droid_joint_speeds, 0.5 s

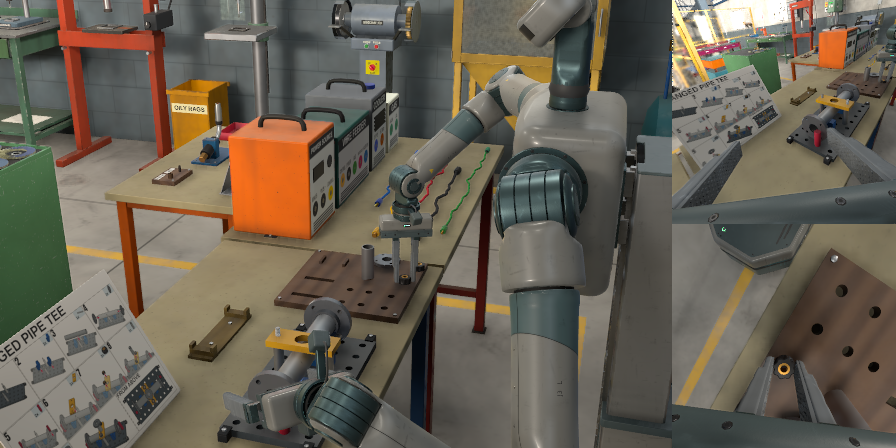R joints 82 73 -121 110 -108 55 -69, 437 -482 24, 0 0 -100, 93 37 0, 31. L joints -13 30 48 123 -84 88 -44, 428 423 261, 65 -65 -41, -71 -71 0, 128. Torso joints 845. Base. Camera -8 1430 986, 29 -88 -38, -95 -31 -1

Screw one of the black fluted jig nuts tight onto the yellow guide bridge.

[0.19, -0.12, 0.12, 0.25, 0.08, 0.31, -0.15, 1.00, 0.00, 0.00, -0.01, -0.01, 0.00, 0.00, 0.00, 0.00, 0.001, 0.000, 0.000, 0.000]
